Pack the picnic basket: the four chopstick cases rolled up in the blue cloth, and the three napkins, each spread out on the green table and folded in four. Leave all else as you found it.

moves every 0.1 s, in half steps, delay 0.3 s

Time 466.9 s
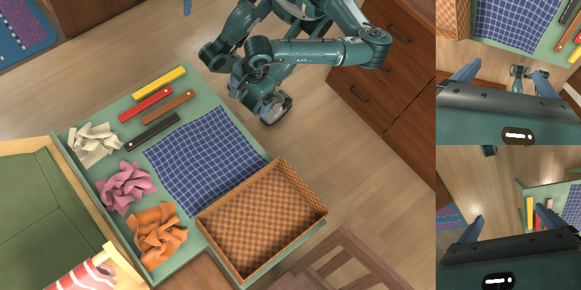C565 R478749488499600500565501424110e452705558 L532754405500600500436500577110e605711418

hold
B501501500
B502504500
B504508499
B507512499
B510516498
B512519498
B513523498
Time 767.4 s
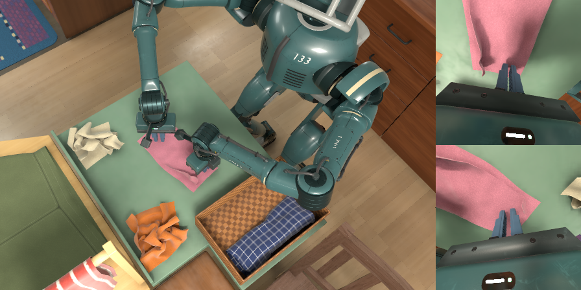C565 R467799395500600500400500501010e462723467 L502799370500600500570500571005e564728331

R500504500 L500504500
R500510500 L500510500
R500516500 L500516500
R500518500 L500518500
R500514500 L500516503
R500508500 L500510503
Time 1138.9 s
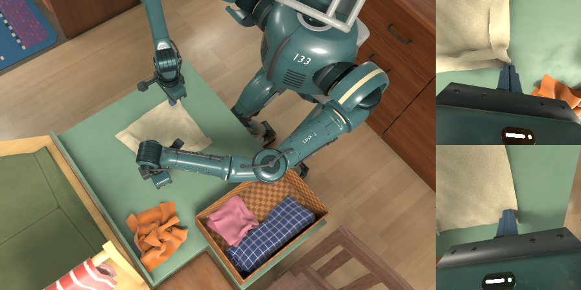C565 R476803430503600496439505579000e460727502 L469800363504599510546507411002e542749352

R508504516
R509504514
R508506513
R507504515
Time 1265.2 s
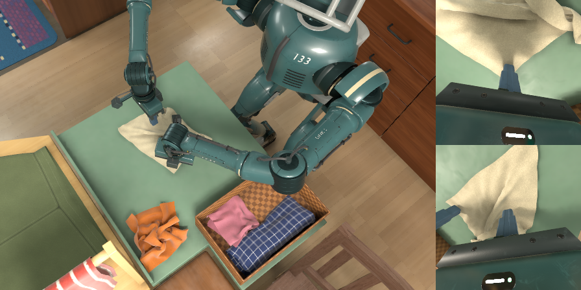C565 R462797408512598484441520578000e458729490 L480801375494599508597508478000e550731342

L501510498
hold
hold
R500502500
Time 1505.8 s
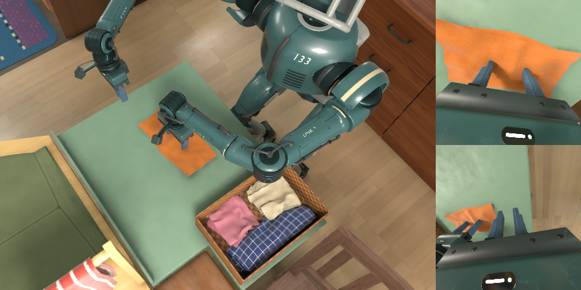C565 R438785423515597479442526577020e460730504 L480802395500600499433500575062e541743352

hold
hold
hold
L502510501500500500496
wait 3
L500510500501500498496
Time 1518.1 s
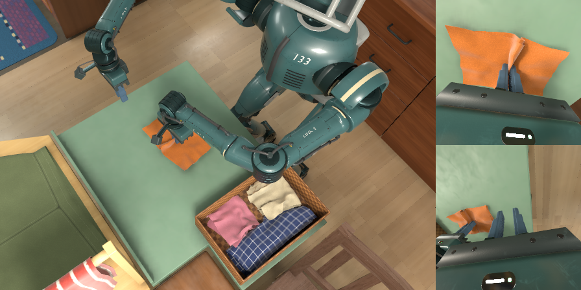C565 R438785423516597479442526577020e460730504 L480801395500600500433500574003e541743352

L500492500
hold
L500498500
hold
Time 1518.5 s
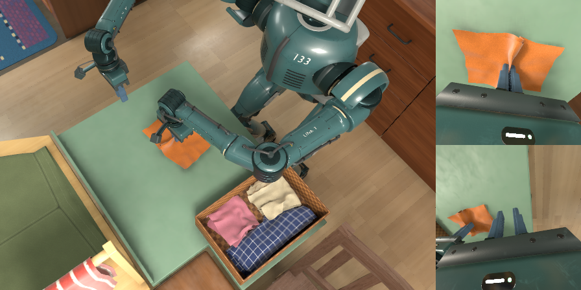C565 R438785423516597479442526577020e460730504 L480798395500600500433500574002e541741352

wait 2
L500498500
L500496500
L500490500
L500484500
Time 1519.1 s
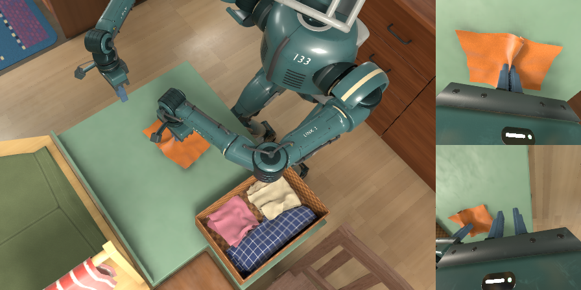C565 R438785423516597479442526577020e460730504 L480798395500600500433500574002e541741352

L500480500
L500480500
L498480499
L498482499
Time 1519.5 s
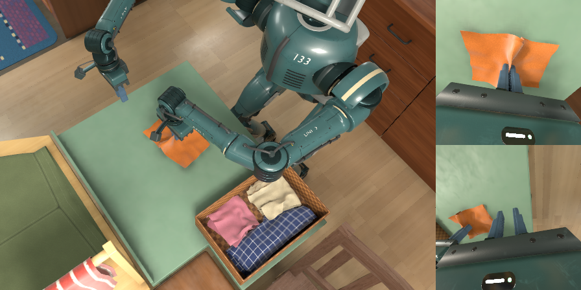C565 R438785423516597479442526577020e460730504 L480795395500600500433500574002e541740352

L499488502
L499494502
L500498500
hold
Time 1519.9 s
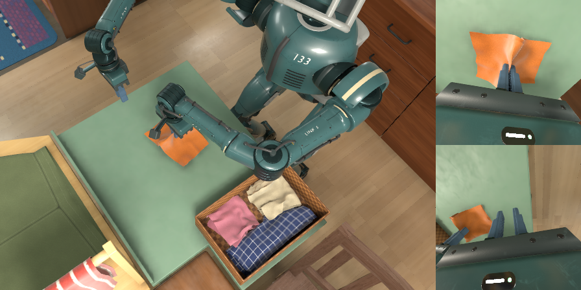C565 R438786423516597479442526577020e460730504 L480791394500600500433500574002e541738352

hold
L500496500
L500492500
L500484500
L498478499
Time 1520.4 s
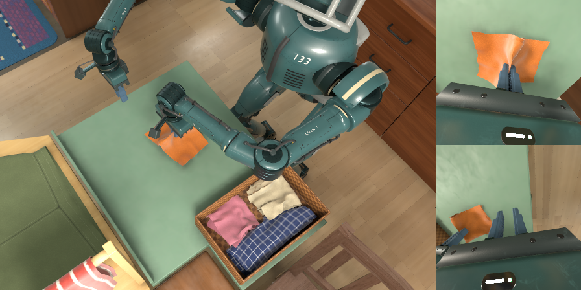C565 R438786423516597479442526577020e460730504 L480790395500600500433500574002e541738352

L498472499
L498468499500502500500
L498468499e502476501
L497468498500502500500
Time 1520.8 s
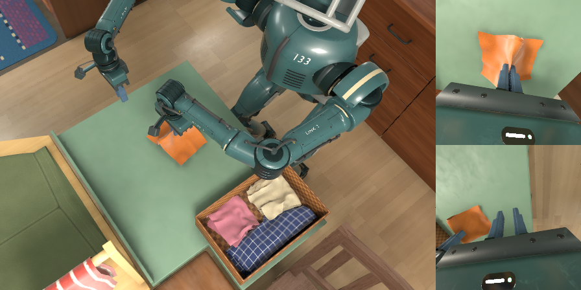C565 R438786423516597479442526577020e460730504 L480786394500600500433500574002e541736352

L495468496500508500500
L494468495500516500500
L495470494500522500500
L493474492500526500500
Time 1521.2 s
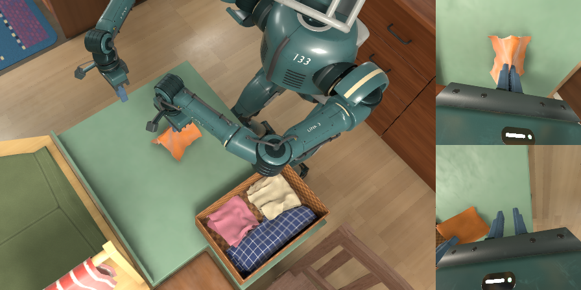C565 R438786423516597479442526577020e460730504 L479779394500600500434500576002e541732352

L493482492500528500500
L493490492500528500500
L492494491499528502500
L492496491499528502500
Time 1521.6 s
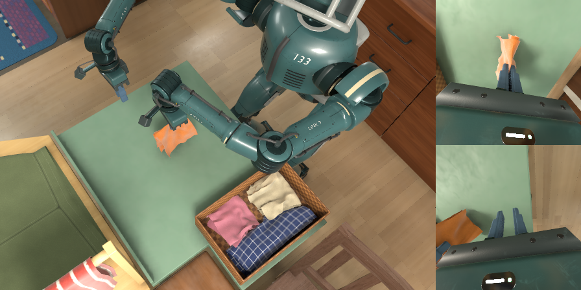C565 R438785423516597479442526577020e460730504 L478773393500600500448500586002e541729353

L493498492500528500500
L493498492500528500500
L492498494500528500500
L490498493500528500500
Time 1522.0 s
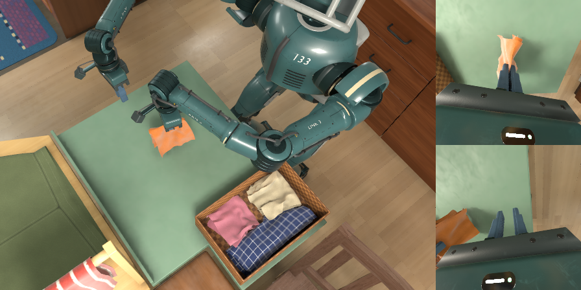C565 R438785423516597479442526577020e460730504 L476772391500600500468500595002e540729354

L492498491500528500500
L493498492500526500500
L493500492502528501500
L492500494502528501500e499494502
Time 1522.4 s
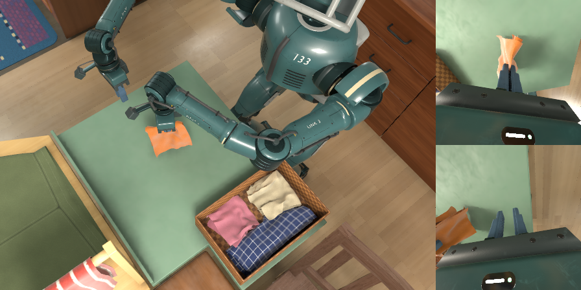C565 R438786423516597479442526577020e460730504 L475771389500600500488500599002e540729355

L492500491499528502500
L493500492499528502500
L492500494500528500500
L492500494500528500500
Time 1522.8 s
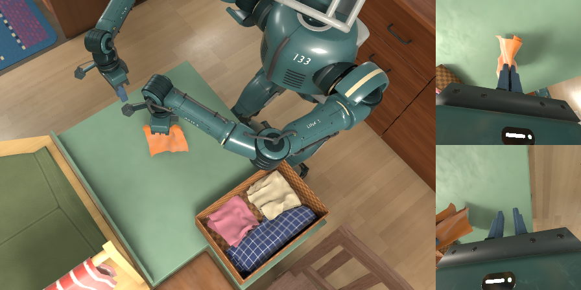C565 R438785423516597479442526577020e460730504 L473771388500600501509499600002e540729355

L492500494500528500500
L493500492500526500500
L492500491500528500500
L492500494500528500500
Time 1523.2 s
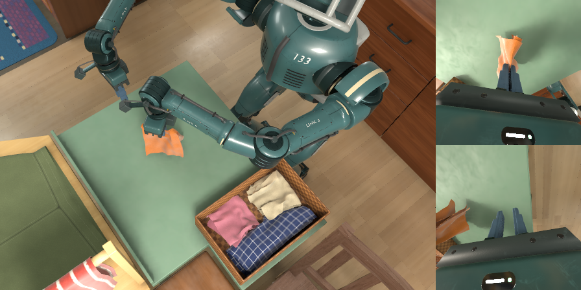C565 R438786423516597479442526577020e460730504 L471771386500600500530500595002e539729356

L492500494499528502500
L493500492499528502500
L493502492500526500500
L492502491500526500500
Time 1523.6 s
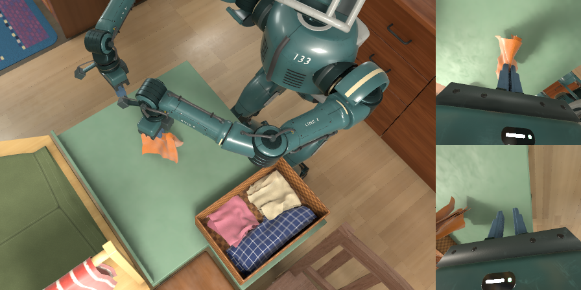C565 R438786423516597479442526577020e460730504 L470771385500600500549500587002e538729357

L490502493500528500500
L492500494500528500500
L494500495500524500500
L494502495500520500500
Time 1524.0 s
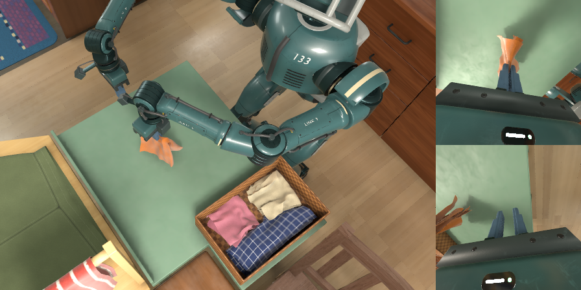C565 R438786423516597479442526577020e460730504 L468771383500600500566500575002e538729358

L495502496500516500500
L497500498499510502500
hold
L501500498
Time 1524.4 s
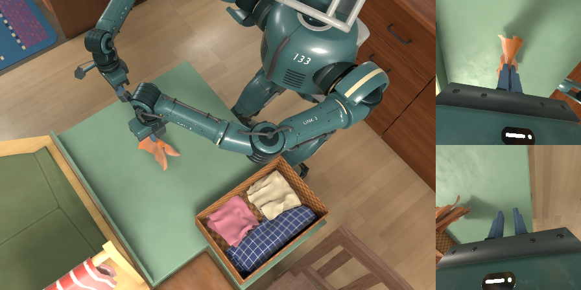C565 R438786423516597479442526577020e460730504 L466772382500600500578499562002e537730360

hold
hold
hold
hold
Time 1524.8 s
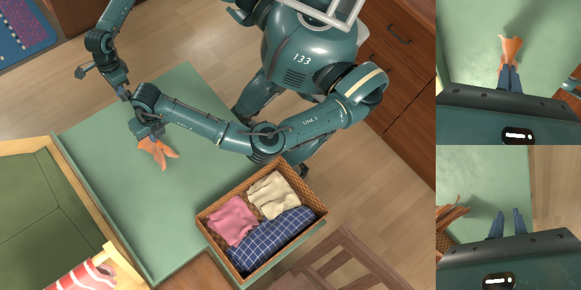C565 R438786423516597479442526577020e460730504 L466772382500600500580500560002e537730359

hold
L500500500499500502500
L500500500496502505500e506494492
L502502501493502510500e509494484
L500504503489500515500
L502506504489500519500
L505508506486500522500
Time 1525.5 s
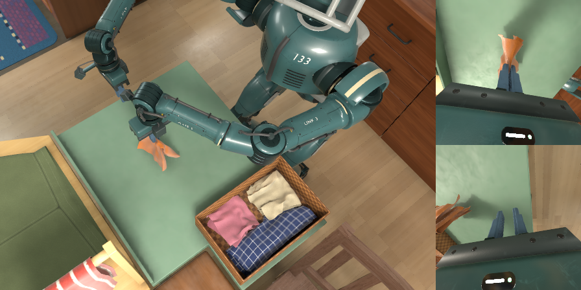C565 R438786423516597479442526577020e460730504 L466772382497600498580504560002e537729359

L506510509485500521500
L508512513485500521500e512494484
L510514517487500518500e507494490
L513516522489500515500e504498495
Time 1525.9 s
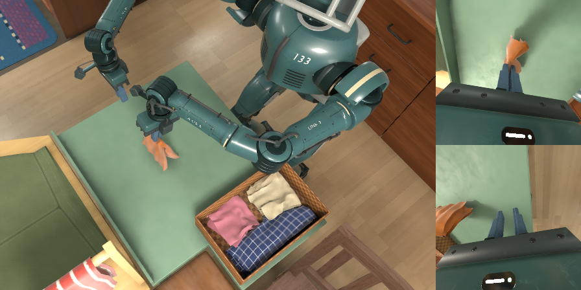C565 R438786423516597479442526577020e460730504 L467774383483598488578521559002e541729353

L513518527492500511500
L513518527494500508500
L514518528495500506500
L513516527495500506500
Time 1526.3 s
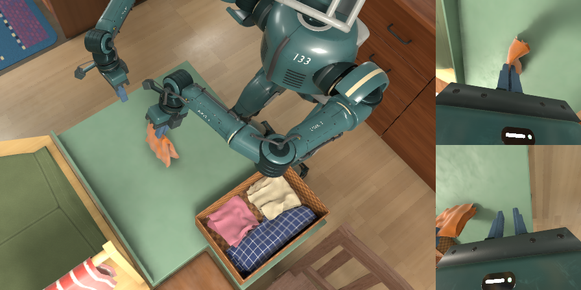C565 R438786423516597479442526577020e460730504 L469777387471593478575536556002e543728351

L513518527496500505500
L514518528498500503500
L514518528498500503500
L515520526
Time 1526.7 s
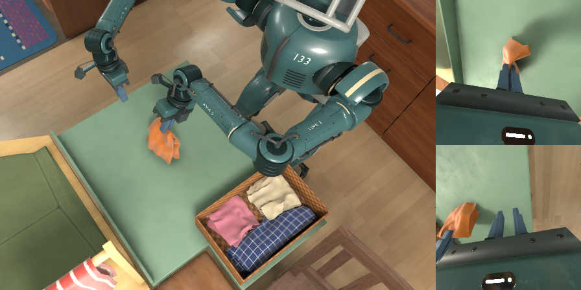C565 R438785423516597479442526577020e460730504 L472781393466591475572543554002e542729352

L517522525499500502500
L515522523
L515522526499500502500
L515520526
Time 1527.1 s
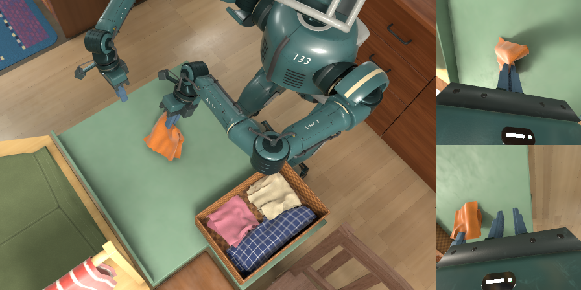C565 R438786423516597479442526577020e460730504 L475785399464589473571545554002e540731354

L515520526499500502500e491500516
L517520525e491500516
L518518526e492506514
Re501492498 L517520525e490512510
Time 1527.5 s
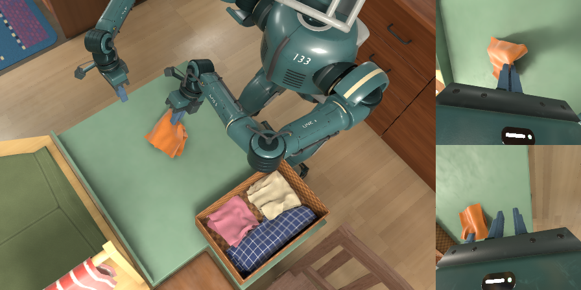C565 R438786423516597479442526577020e460730504 L478790404463589473571546554002e539733356

L518520526
L518518526
L518518526
L518518526
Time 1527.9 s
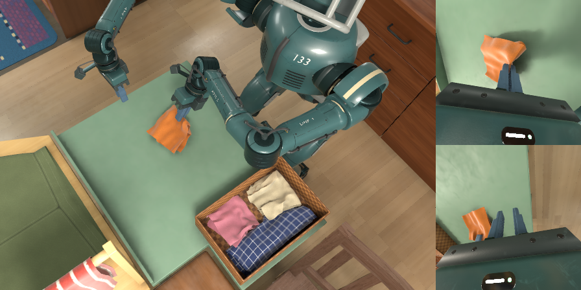C565 R438785423516597479442526577020e460730504 L482794410463589472571546553002e537735359

L518516523
L515514521
L509510514
L507506508
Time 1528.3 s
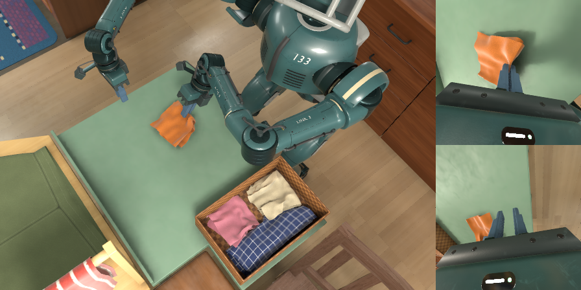C565 R438786423516597479442526577020e460729504 L486798415463589472571546553002e535737362

hold
hold
hold
L498496499
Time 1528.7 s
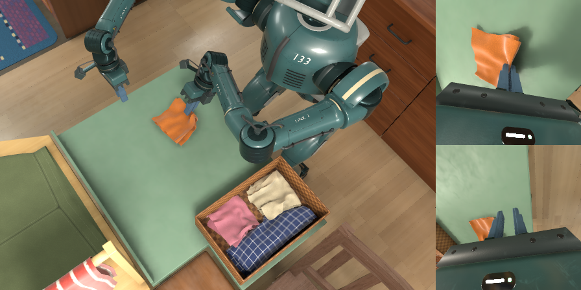C565 R438786423516597479442526577020e460729504 L488800418463589472571546553002e534738364

L497488498501500498500
L495476494504500495500
L493468490505500494500
L491460486506500492500
L489454485507500490500
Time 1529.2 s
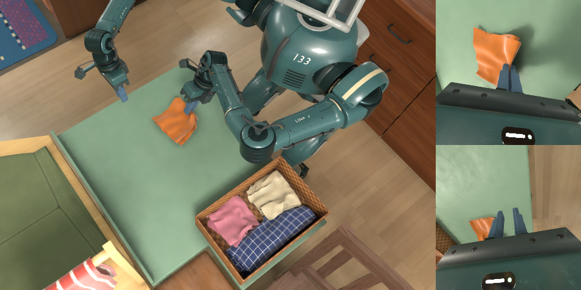C565 R438786423516597479442526577020e460729504 L487798418464589473571545554002e534738364

L490454480508500489500
L494454478505500489500
L495454476507500490500
L496456475507500490500
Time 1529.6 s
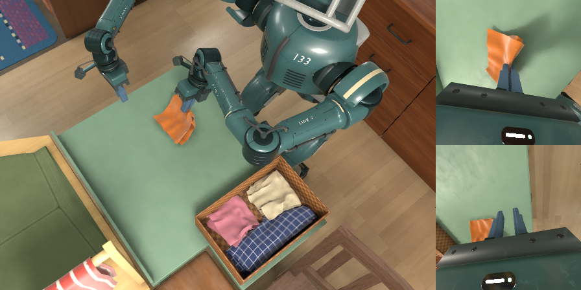C565 R438786423516597479442526577020e460729504 L485789415470593478574537556002e536735361

L498458472507500490500
L501458468507500490500
L502460467506500492500e514480481
L502460464506500492500e517476480
